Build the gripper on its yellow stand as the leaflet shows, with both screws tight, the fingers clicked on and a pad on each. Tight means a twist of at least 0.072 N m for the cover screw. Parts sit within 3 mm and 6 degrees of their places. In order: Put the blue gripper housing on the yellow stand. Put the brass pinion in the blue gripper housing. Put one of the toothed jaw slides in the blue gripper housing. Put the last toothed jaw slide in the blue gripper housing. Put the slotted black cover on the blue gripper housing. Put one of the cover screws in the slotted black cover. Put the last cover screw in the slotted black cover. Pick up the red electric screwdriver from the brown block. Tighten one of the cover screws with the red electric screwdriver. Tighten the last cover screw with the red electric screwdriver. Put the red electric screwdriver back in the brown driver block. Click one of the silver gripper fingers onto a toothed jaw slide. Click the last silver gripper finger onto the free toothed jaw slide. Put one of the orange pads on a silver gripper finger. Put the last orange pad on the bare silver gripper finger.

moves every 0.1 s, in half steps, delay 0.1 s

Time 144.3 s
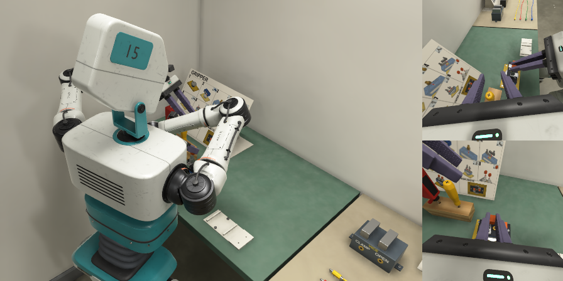C536 R496730549553567552570499429016e529654500 L492707575563571468455500411048e380667568

hold
R498504500
hold
R500500500
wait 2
R502500500
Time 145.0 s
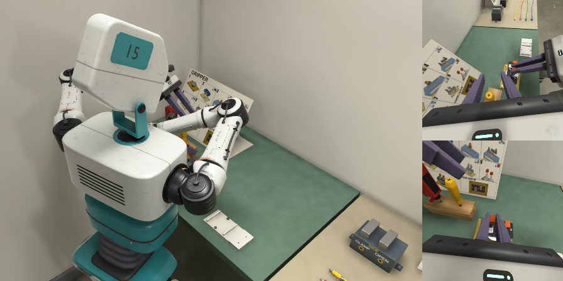C536 R496731549553567552571499429016e527656501 L492707575563571468455500411048e380667568

hold
hold
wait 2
R498504500
R498506500
R500508500
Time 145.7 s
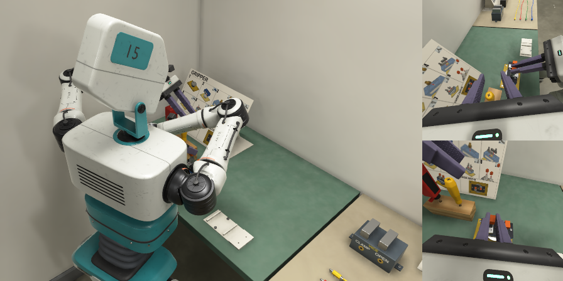C536 R496732549553567552571499429016e527656501 L492707575563571468455500411048e380667568

R500510500
R500510500
R500510500
R500508500
R500508500
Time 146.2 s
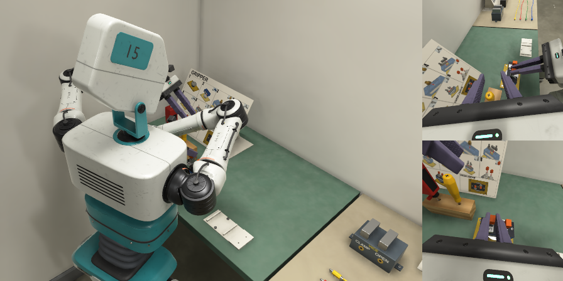C536 R496734549553567552571499429016e527658502 L492707575563571468455500411048e380667568

R500510500
R500508500
hold
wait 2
R500500500500502498514
hold
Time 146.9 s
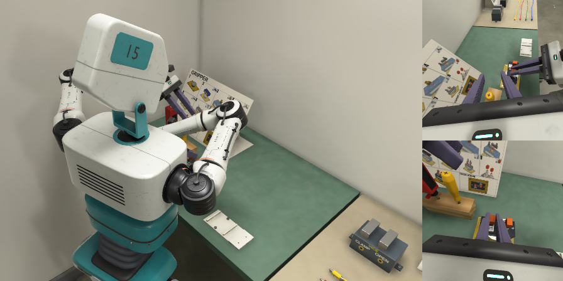C536 R496736549553567552571499429016e527659502 L492707575563571468455500411048e380667568

R500500500500500500500
hold
hold
R500500500
R498492498
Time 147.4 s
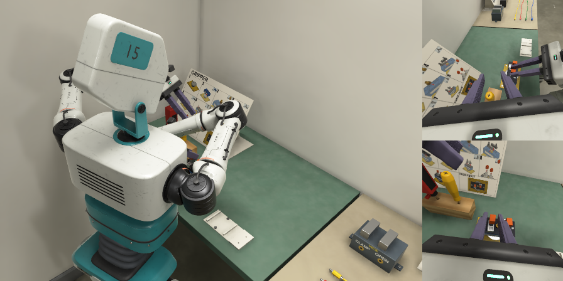C536 R496736549554567552570499429030e526659502 L492707575563571468455500411048e380667568

R495476493
R490458488
R484438485e494458489
R479424480e481432483
R472414475e472412473
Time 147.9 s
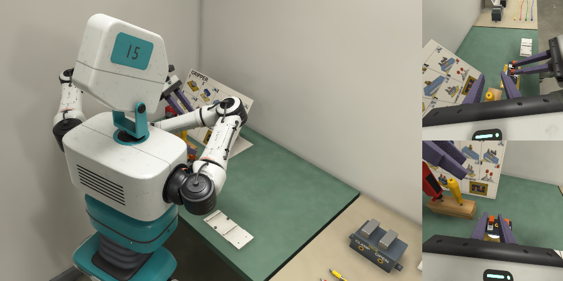C536 R493727547554567552570499429030e526653501 L492707575563571468455500411048e380667568

R470414473e471416469
R474424473e471424465
R479440480e477440470
R484458487e482458477
R491476492e489472482
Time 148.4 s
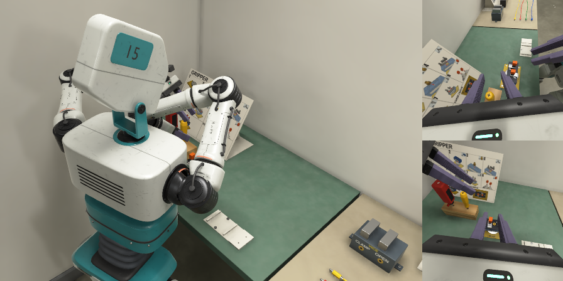C536 R486706540554566552570499429030e519632493 L492707575563571468455500411048e380667568

R496490497
R500498500
R502500500
hold
hold
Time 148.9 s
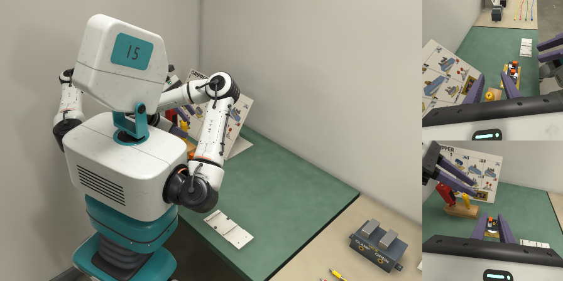C536 R485702539554567552570499429030e517629490 L492707575563571468455500411048e380668568

hold
hold
hold
hold
hold
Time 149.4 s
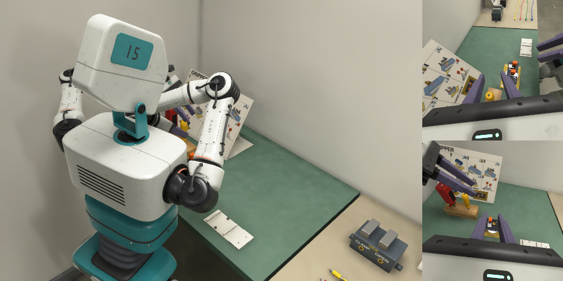C536 R485702539554567552570499429030e517629490 L492707575563571468455500411048e380668568

done
